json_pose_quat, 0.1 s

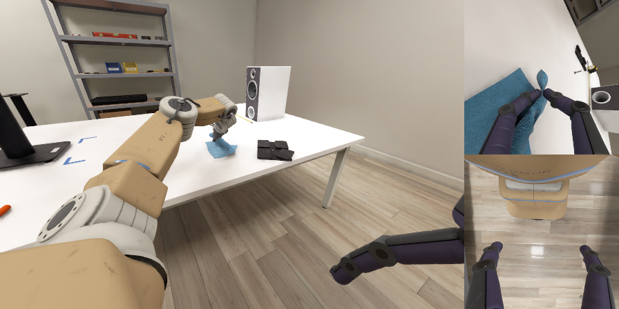R 316 44 187, -16 0 -99, 0 100 0, 126, tips 0 -74 146, 0 74 147. L 483 851 49, 15 82 -55, 57 39 73, 1, tips 0 10 146, 0 -7 146. Camera 178 84 362, 41 79 -46, 89 -46 0
{"right": {"position": [0.316, 0.044, 0.187], "rotation": [0.083, 0.001, -0.997, 0.000], "gripper": 0.126, "thumb": [0.000, -0.074, 0.146], "index": [0.000, 0.074, 0.147]}, "left": {"position": [0.483, 0.851, 0.049], "rotation": [0.077, -0.298, -0.829, -0.466], "gripper": 0.001, "thumb": [0.000, 0.010, 0.146], "index": [0.000, -0.007, 0.146]}}

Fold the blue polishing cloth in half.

{"right": {"position": [0.316, 0.044, 0.186]}, "left": {"position": [0.477, 0.852, 0.043], "rotation": [0.064, -0.224, -0.854, -0.464], "gripper": 0.000, "thumb": [0.000, 0.009, 0.145], "index": [0.000, -0.006, 0.146]}}
